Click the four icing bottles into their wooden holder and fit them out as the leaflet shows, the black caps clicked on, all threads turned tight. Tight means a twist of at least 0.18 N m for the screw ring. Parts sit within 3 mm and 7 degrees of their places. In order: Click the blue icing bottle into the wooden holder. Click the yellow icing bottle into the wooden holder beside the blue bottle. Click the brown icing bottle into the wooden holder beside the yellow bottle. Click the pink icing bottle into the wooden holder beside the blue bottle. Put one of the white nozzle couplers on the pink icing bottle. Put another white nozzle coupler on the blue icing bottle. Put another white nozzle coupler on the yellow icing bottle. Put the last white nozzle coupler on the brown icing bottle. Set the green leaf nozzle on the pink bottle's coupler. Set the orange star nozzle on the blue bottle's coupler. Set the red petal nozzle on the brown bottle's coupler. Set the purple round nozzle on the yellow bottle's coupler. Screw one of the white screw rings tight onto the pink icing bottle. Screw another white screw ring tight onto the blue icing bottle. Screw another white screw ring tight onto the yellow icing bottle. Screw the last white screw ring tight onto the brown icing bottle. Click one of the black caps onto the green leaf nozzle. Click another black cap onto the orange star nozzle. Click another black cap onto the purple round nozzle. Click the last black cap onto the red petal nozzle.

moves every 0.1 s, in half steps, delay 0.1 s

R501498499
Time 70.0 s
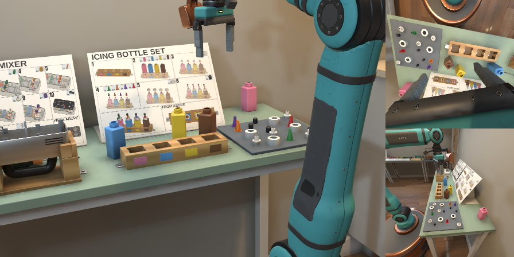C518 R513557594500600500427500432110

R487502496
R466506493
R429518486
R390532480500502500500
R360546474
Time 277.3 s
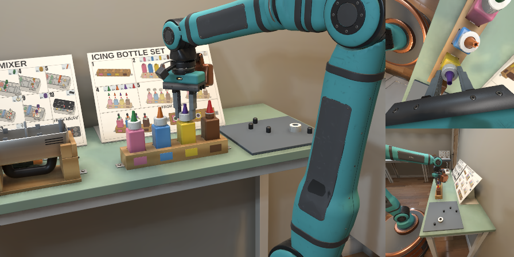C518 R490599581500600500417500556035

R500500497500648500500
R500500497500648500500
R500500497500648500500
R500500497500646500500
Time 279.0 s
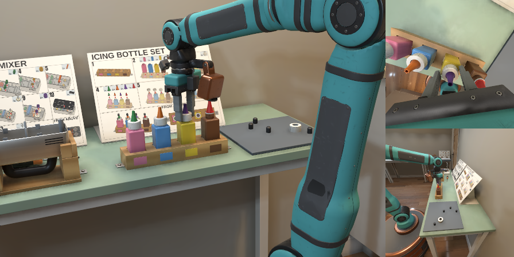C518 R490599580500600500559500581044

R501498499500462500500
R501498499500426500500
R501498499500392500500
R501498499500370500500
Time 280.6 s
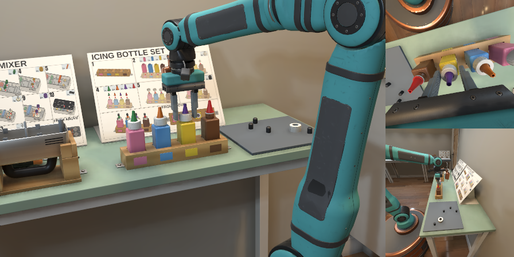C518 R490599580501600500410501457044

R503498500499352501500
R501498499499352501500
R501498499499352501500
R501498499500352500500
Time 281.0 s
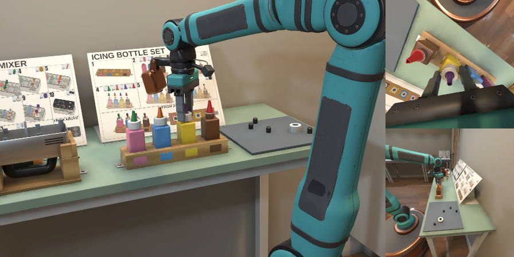C518 R490599580500600500480500402044

R501498499500352500500
R501498499500352500500
R501498499499352501500
R501498499499362501500
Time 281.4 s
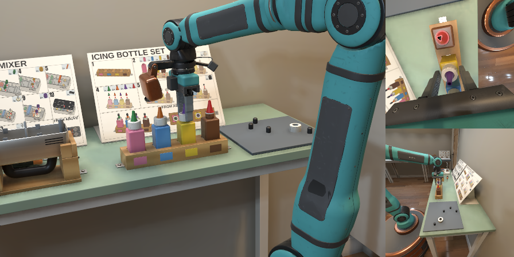C518 R490599580500600500549500413044

R501498499499380501500
R501498499500412500460
R500498500500448500460
R501498499500478500465
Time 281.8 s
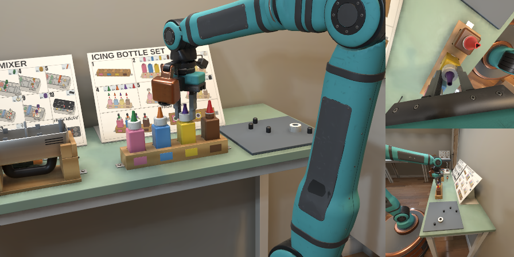C518 R490599580499600500591500459035

hold
R501498499500514500500
R501498499500540500500
R501498499500576500500
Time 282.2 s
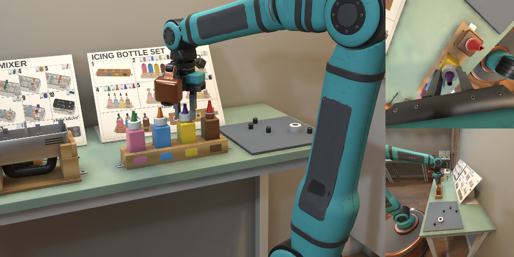C518 R490599580499600500591500458034

R501498499500608500500
R501498499500632500500
R501498499500642500500
R501498499500646500500
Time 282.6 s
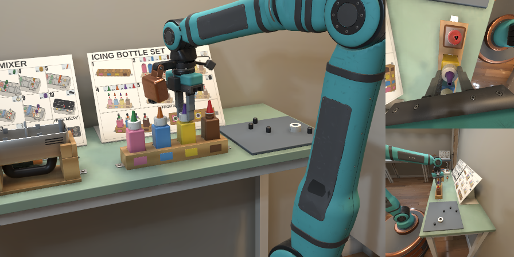C518 R490600580500600500547500412034

R501498499500646500500
R501498499500648500500
R501498499500648500500
R501498499500648500500
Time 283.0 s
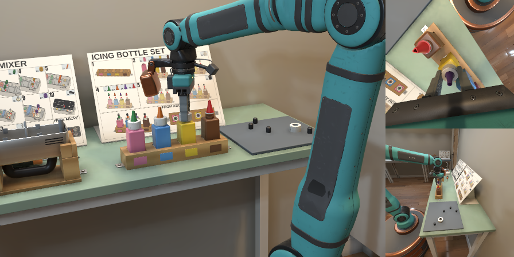C518 R490600580500600500478500402034

R501498499500646500500
R501498499500646500500
R501498499500646500500
R501498499500648500500
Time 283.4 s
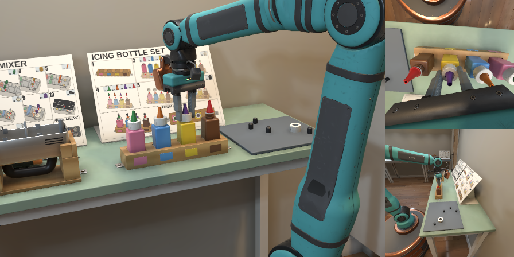C518 R490600580500600500410500457034

R501498499500648500500
R500498497500648500500
R500498497500648500500
R500498497499646499500
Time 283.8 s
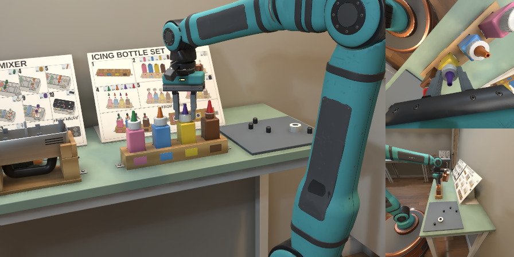C518 R490600580500600500407500537034

R500498497499646499500
R500498497500646500500
R500498497500638500500
R500498497500622500500
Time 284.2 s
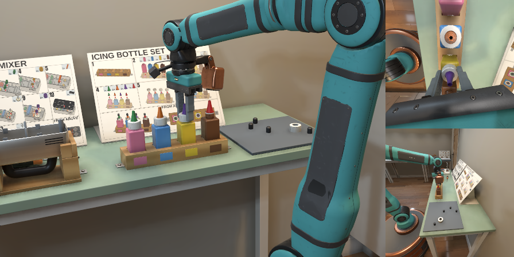C518 R490600580500600500451500587035

R501498499499590501500
R504498498499554501500
hold
hold
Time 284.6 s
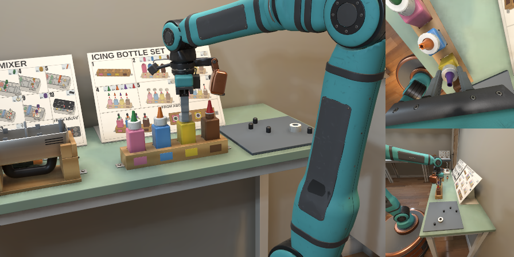C518 R490600580500600500497500600035

hold
hold
R501498499499504499511
hold
hold
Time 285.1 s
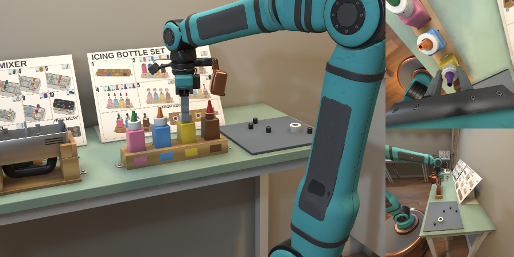C518 R490600580500600500498500600043

hold
hold
hold
R501476499
R508454500501496501500
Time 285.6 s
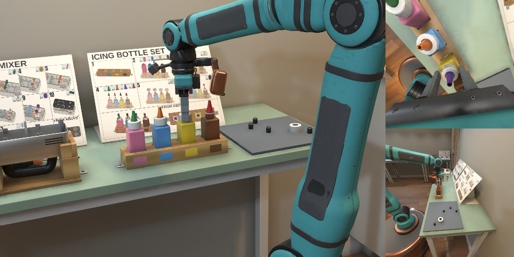C518 R490600580500600499499501600045

R531434507501480501500
R564430516501460501500
R600444530500436500500
R627462539500416500500
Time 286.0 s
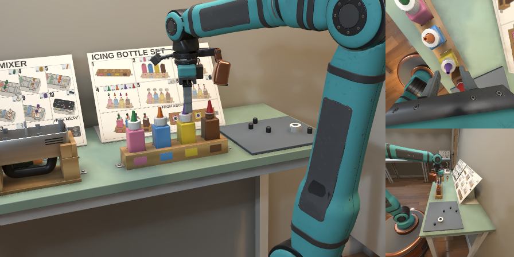C518 R496591582500600500487500599045

R642482544501402499500
R646496545501398499500
R646506545501396499500
R642514547501396499500
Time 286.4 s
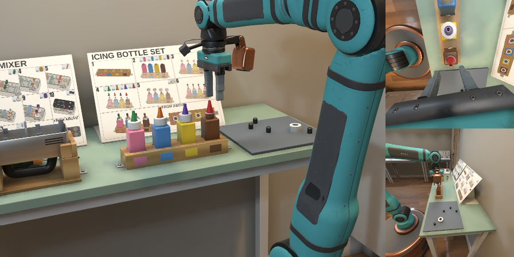C518 R517587589499600499440500580045

R642518550501396499503
R643524551501394499500
R645528553503394497500
R645534555503392497500
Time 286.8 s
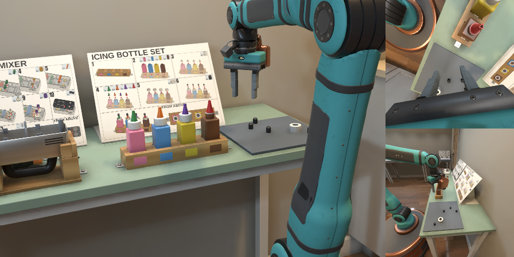C518 R539590597499600499406499534048

R642540558503392497500
R638548563501390499500
R634558570501388499500
R622564572501396499500
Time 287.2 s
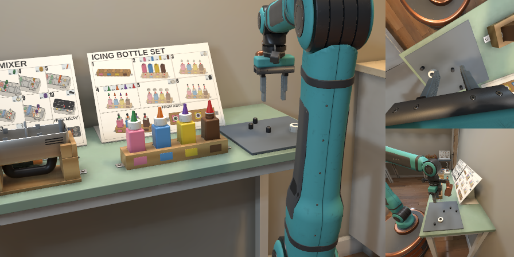C518 R559596605500600500402500483048

R592566569501414499500
R559562557501440499500
R528552537
R512540517
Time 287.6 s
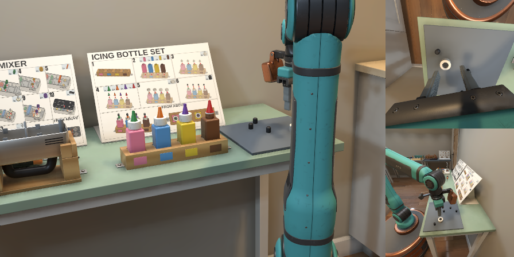C518 R575606616499600500422500437048

R503530503501496499500
R500522497
R500516497
hold
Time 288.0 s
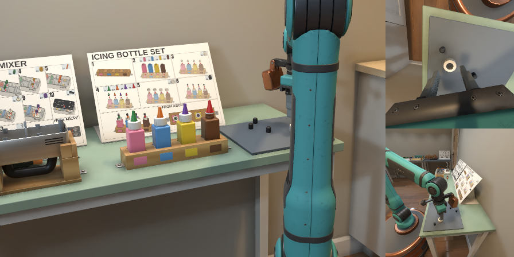C518 R576612618500600500427500432048

R500504497
R500500497
hold
hold
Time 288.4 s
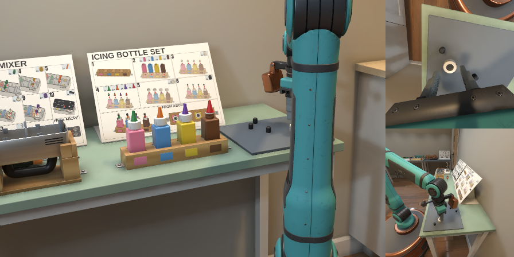C518 R576614618500600500427500432048

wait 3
R499498499
hold
hold
R500512497
R500526497
R500540497
R499544499
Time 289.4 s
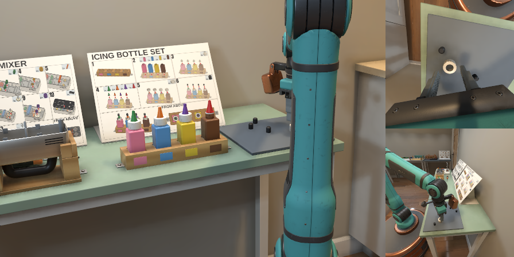C518 R576615618500600500427500432048

R500540497
R500530497
R500518497
hold
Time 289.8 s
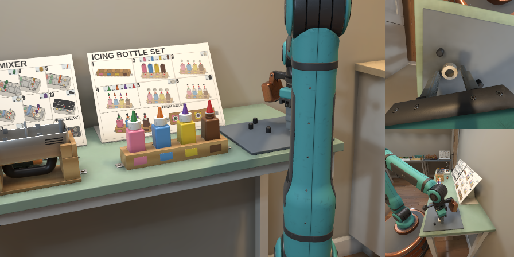C518 R576622618500600500427500432048

hold
R500498497500500500460
R500498497500500500460
R500498497500500500460
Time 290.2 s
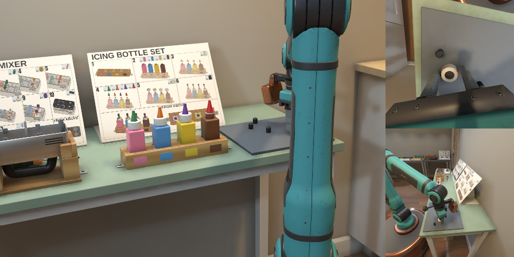C518 R576623618500600500427500432045

R500496497500500500490
R500496497500500500490
R500496497500500500490
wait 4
R493482496500496500500
R483462492500488500500
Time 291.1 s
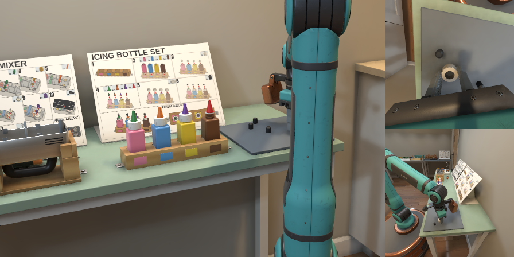C518 R576623618500600500427500432035

R455436478500464500500
R426418462500438500500
R398408449500408500500
R380404441500388500500
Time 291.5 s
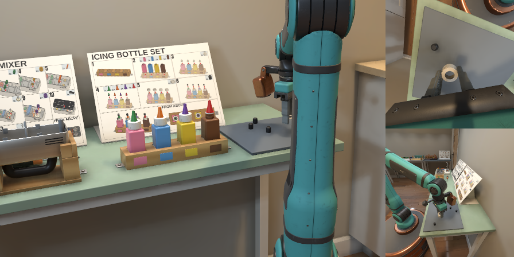C518 R566612614501600500448501415035

R370404437499376501500
R365408434499372501500
R363410433497372503500
R362412434497372503500
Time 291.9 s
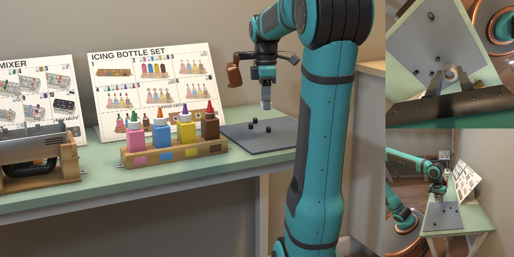C518 R545597604501600501514501401035

R360416433497372503500
R360420433499370501500
R363428433499370501500
R370440437499370501500
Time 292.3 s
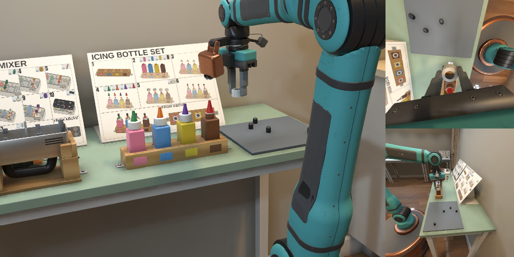C518 R526586596501600501569500427035

R393462447499370501500
R418486459499372501500
R451506476499386501500
R475520488499404501500
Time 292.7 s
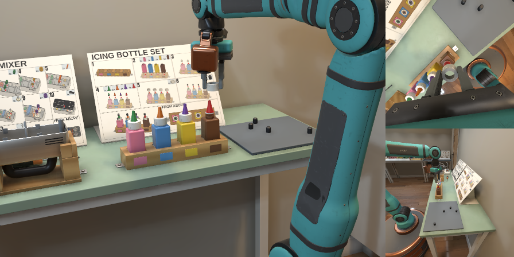C518 R509580588500600501600500490035

R491524495499436501500
R500522497500464500500
R501516499
R501512499
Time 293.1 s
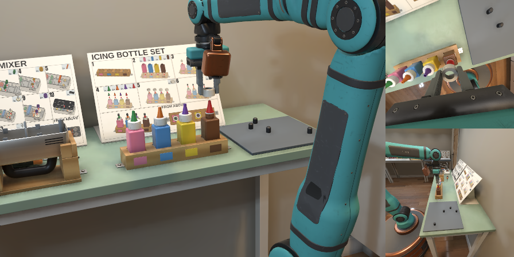C518 R507584587500600500597500526035

R501506499500498500500
hold
hold
hold
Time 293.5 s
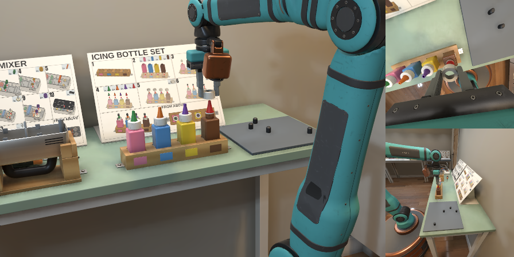C518 R507586587500600500596500527035

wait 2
R501510499
R501524499
R501538499
R500544497
R501540496
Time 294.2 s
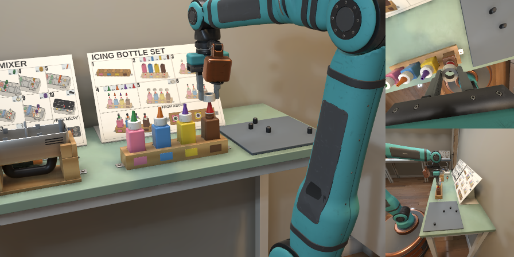C518 R507589587500600500596500527035

R501534499
R501524499
R501520499
R501514499
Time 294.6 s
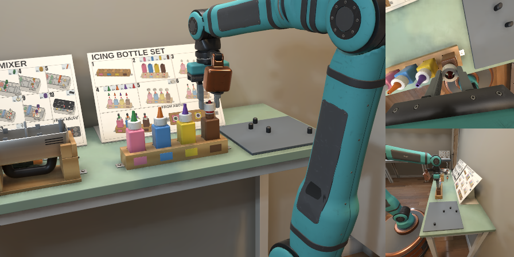C518 R507595587500600500596500527035

R501510499
R501508499
R501510499
hold
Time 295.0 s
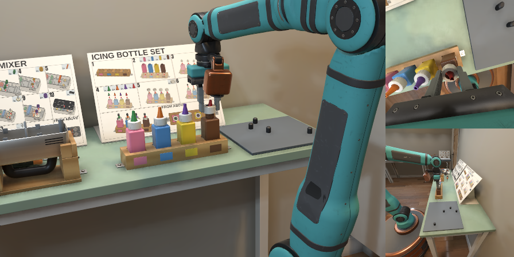C518 R507596587500600500596500527035

hold
R501502499
R501494499
R501492499
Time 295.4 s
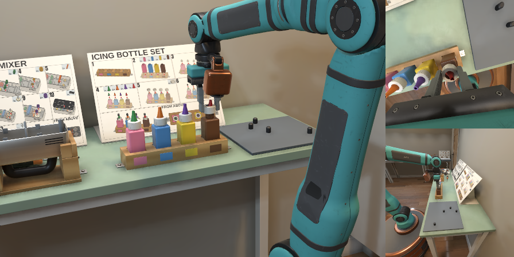C518 R507596587500600500596500527035

hold
hold
hold
hold
R500488497
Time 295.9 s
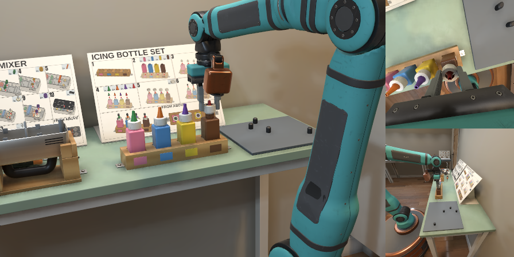C518 R507596587500600500596500527035

R500478497
R501460499
R501450499
R501450499
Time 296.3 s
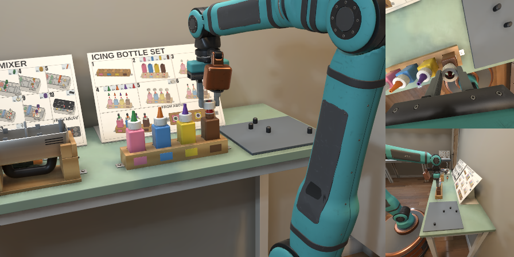C518 R507592587500600500596500527035

R501458499
R501472499
hold
hold
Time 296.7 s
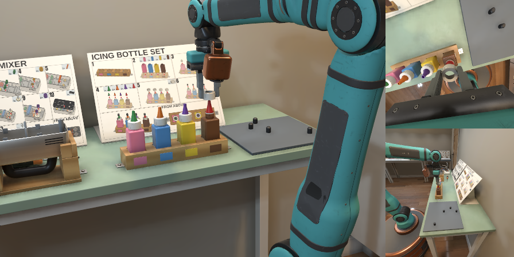C518 R507586587500600500596500527035

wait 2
R501510499
R501524499
R501538499
R501544499
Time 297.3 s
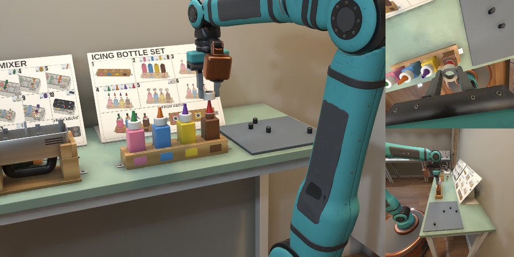C518 R507588587500600500596500527035

R501540499
R501534499
R501526499
R501520499
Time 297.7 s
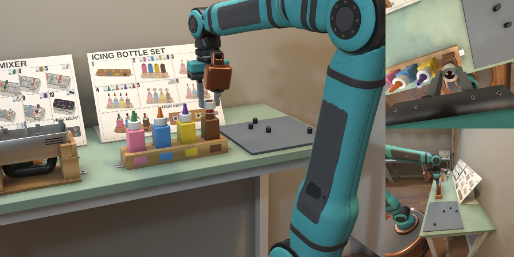C518 R507594587500600500596500527035

R500514500
R500510497
R500508497
hold
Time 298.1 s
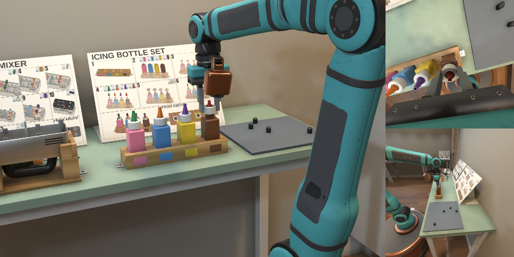C518 R507597587500600500596500527035

R500504497
hold
hold
R500502497500526500500
R500502497500556500500
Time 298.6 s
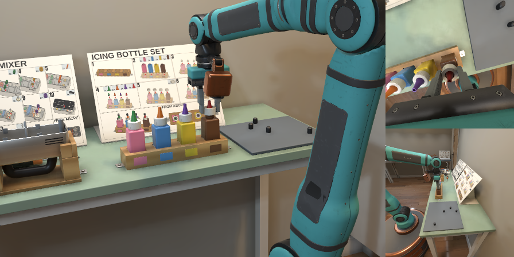C518 R508597587500600500596500527035

R500502497500594500500
R500502497500622500500
R500502497500638500500
R500502497500646500500
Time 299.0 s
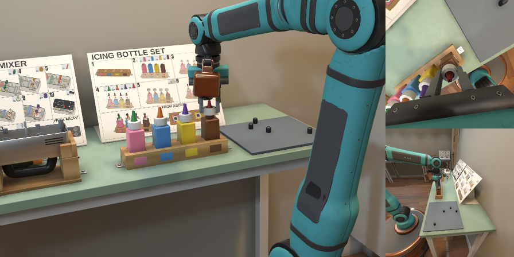C518 R508597587500600500597500478035

R500502497500648500500
R500502497500650500500
R500502497500650500500
R500502497500650500500
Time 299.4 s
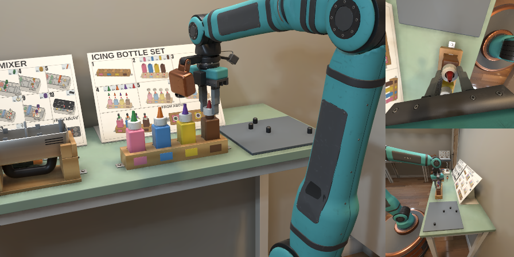C518 R508598587500600500560500420035

R500502497500650500500
R500502497500648500500
R500500497500648500500
R500500497500648500500
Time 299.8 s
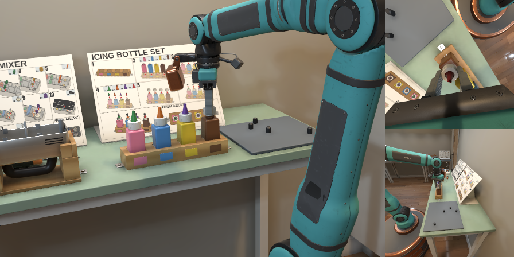C518 R508598587500600500482500402035

R500500497500650500500
R500500497500650500500
R500500497500650500500
R500500497500650500500
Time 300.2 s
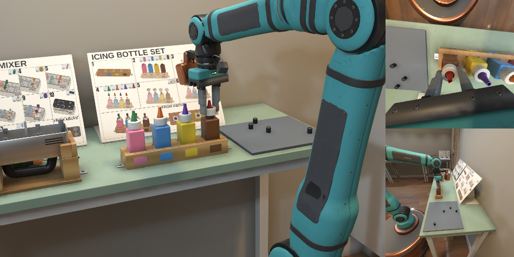C518 R508598587500600500411500455035

R500500497500650500500
R500500497500650500500
R500500497500648500500
R500500497500648500500
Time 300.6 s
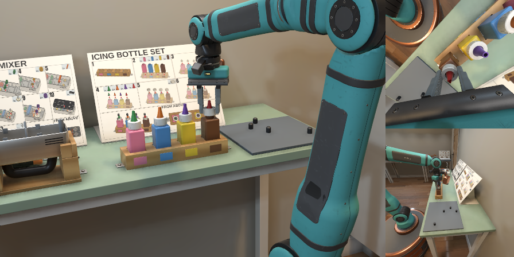C518 R508598587500600500403500525035

R500500497500648500500
R500500497500650500500
R500500497500650500500
R500500497500650500500
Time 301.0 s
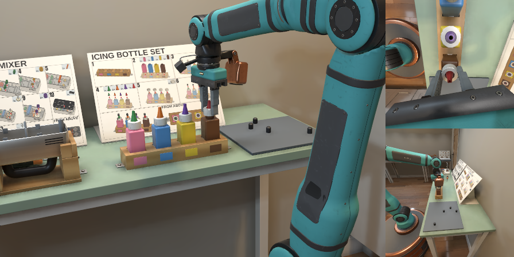C518 R508598587500600500452500588035

R500500497500650500500
R500500497500646500500
R500500497500630500500
R500500497500606500500
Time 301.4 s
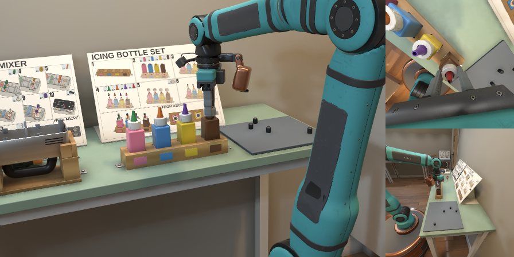C518 R508598587500600500540500592035

R500500497500570500500
hold
hold
hold
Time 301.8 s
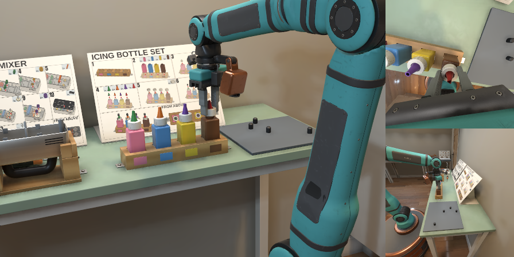C518 R508598587500600500572500570035

hold
R500500497500500500510
R500500497500500500509
hold
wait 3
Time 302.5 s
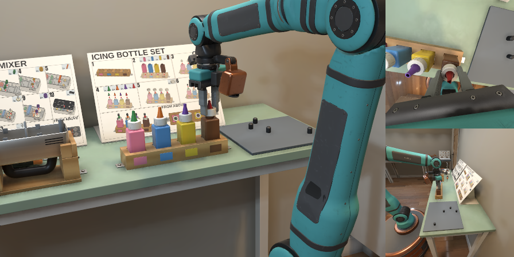C518 R508598587500600500572500569035

R501498499500496500500
R501496499500474500500
R500496500500446500500
R500496500500408500500
